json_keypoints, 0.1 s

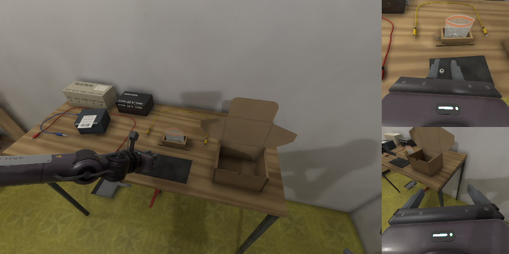R 317 -363 144, 79 49 -38, 54 -84 5, 110. L 505 261 57, 74 -13 -66, -16 -99 1, 28. Base. Head 13 44. Camera 133 18 616, 70 16 -70, 22 -97 0
{"right": {"points": [222.8, -420.8, 189.8, 281.8, -308.1, 140.6, 352.3, -417.1, 146.9]}, "left": {"points": [415.3, 276.3, 136.1, 500.8, 237.2, 57.6, 508.5, 284.9, 57.1]}, "base": [0.0, 0.0, 0.000], "head": [0.225, 0.769]}

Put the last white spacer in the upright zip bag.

{"right": {"points": [222.9, -420.7, 189.8, 282.0, -308.0, 140.5, 352.4, -417.1, 146.9]}, "left": {"points": [394.9, 288.6, 118.5, 487.6, 247.8, 49.7, 496.1, 295.4, 50.0]}, "base": [0.0, -0.1, 0.000]}
